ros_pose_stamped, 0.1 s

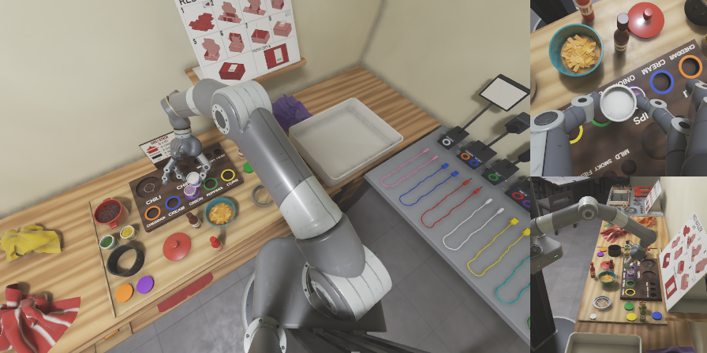R 440 466 165, -47 -3 -88, -6 100 0, 46, tips 0 -36 176, 30 100 173, 0 33 178, -30 100 173. Base. Camera 7 160 922, 51 2 -86, 4 -100 0
pose: {position: {x: 0.4402, y: 0.4665, z: 0.1647}, orientation: {x: 0.031, y: -0.970, z: 0.009, w: 0.242}}
gripper: {position: 0.0458}
thumb: {thumb_x: 0.0000, thumb_y: -0.0361, thumb_z: 0.1761}
index: {index_x: 0.0303, index_y: 0.1002, index_z: 0.1730}
middle: {middle_x: 0.0000, middle_y: 0.0329, middle_z: 0.1784}
ring: {ring_x: -0.0303, ring_y: 0.1002, ring_z: 0.1730}
base: {forward: 0.0000, left: 0.0000, turn_left: 0.000}

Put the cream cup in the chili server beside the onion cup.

pose: {position: {x: 0.4302, y: 0.4781, z: 0.1620}, orientation: {x: 0.103, y: -0.965, z: 0.027, w: 0.241}}
gripper: {position: 0.0308}
thumb: {thumb_x: 0.0000, thumb_y: -0.0302, thumb_z: 0.1750}
index: {index_x: 0.0303, index_y: 0.1003, index_z: 0.1729}
middle: {middle_x: 0.0000, middle_y: 0.0256, middle_z: 0.1768}
ring: {ring_x: -0.0303, ring_y: 0.1003, ring_z: 0.1729}
